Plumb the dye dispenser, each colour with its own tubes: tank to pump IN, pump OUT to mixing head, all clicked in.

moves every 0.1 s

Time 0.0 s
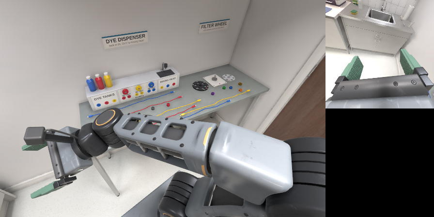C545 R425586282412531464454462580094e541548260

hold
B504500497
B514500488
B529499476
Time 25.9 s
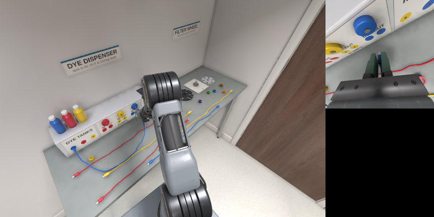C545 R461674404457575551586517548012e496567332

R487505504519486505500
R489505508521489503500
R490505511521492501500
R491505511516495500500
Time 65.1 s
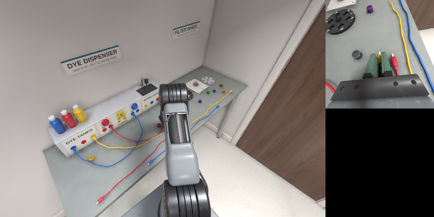C545 R533687415561553559570499428012e506585346

R485474496500491498500
R470465491500484496500
R456468486499478495500
R445478484497474494500
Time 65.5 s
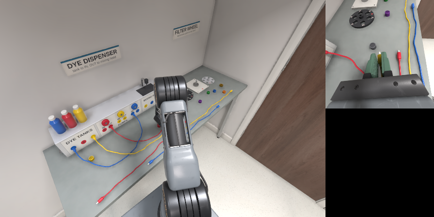C545 R519674411547550572585495448012e503574339

R441489482496472494500
R439497481495471494500
R438500480496471494500
R436501479497471495500
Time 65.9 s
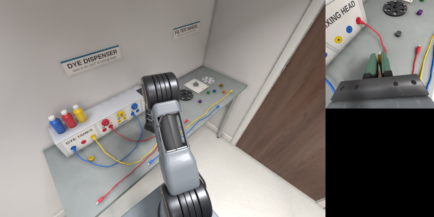C545 R494672403520552583598484486012e495567332

R436502479497471495500
R436501478498471496500
R436500478499471496500
R435501477500470496500
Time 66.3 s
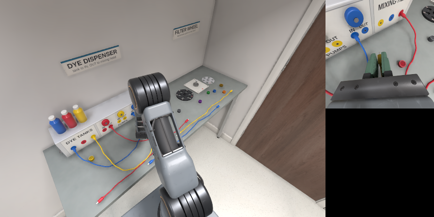C545 R468672394489554584594478526012e488565327

R434501478501470497500
R434504482502471498500
R437507489503474498500
R450512501503480499500
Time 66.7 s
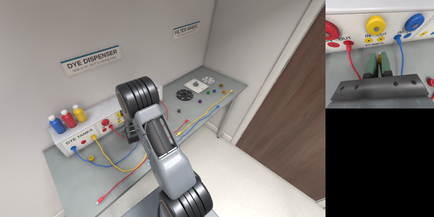C545 R442674388460552575576474559012e480568325

R465513510503487500500
R481510510502493500500
R491504506
hold
